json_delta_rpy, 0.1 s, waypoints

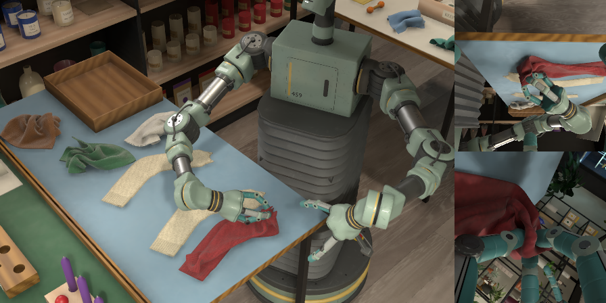R 485 19 53, -49 77 -41, -22 35 91, 5, tips 0 -12 144, 9 5 144, -9 5 144. L 564 209 147, -22 -57 -79, 95 6 -30, 142, tips 0 82 147, 71 -41 146, -71 -41 147. Base. Camera 1600 472 1315, -68 -35 -65, -44 90 -2

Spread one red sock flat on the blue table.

{"right": {"position": {"x": 2.6, "y": -4.1, "z": 1.1}, "grip": 0.00, "thumb": {"thumb_x": 0.0, "thumb_y": 10.2, "thumb_z": -5.9}, "index": {"index_x": -14.9, "index_y": -8.2, "index_z": -9.2}, "middle": {"middle_x": 14.0, "middle_y": -7.3, "middle_z": -8.7}}, "left": {"position": {"x": 0.0, "y": -0.2, "z": 0.0}, "rotation": {"roll": -0.1, "pitch": 0.0, "yaw": 0.0}, "thumb": {"thumb_x": 0.0, "thumb_y": -0.1, "thumb_z": 0.2}, "index": {"index_x": -0.1, "index_y": 0.0, "index_z": 0.1}, "middle": {"middle_x": -0.2, "middle_y": -0.1, "middle_z": 0.1}}, "base": {"forward": -0.3, "left": -0.1, "turn_left": 0.0}}
